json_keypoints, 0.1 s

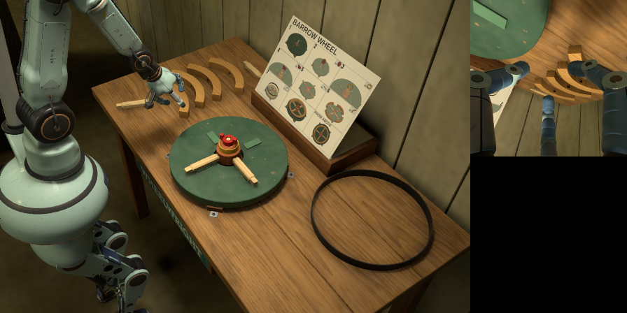R 389 57 174, 46 7 -88, -6 100 5, 54, tips 0 -35 146, 30 18 147, -31 17 146. Base. Camera -123 -1095 1207, 37 58 -73, 84 -54 0
{"arm": {"points": [333.8, 48.8, 280.5, 391.5, 20.4, 172.7, 386.8, 94.1, 176.1], "thumb": [0.0, -34.6, 146.1], "index": [30.2, 17.6, 146.8], "middle": [-30.6, 17.3, 146.4]}, "base": [0.0, 0.0, 0.000]}

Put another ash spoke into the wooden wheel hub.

{"arm": {"points": [322.5, 101.5, 272.5, 374.6, 83.4, 159.8, 372.2, 156.5, 171.2], "index": [30.2, 17.7, 146.7], "middle": [-30.7, 17.4, 146.3]}}
